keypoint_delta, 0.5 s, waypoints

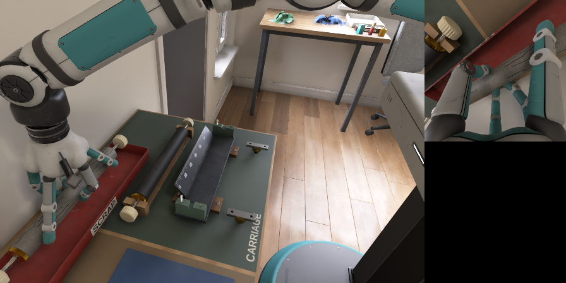R -267 424 361, -4 100 1, -96 -4 27, 31, tips 0 -25 147, 100 -32 140, 12 19 146, -12 19 146, -100 -33 140. Base. Camera 495, 3 61 79, 100 -4 0

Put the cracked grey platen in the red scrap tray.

R504542501482499503510499494t500532479i501500500m498474487r501475488l500500500 B500500500
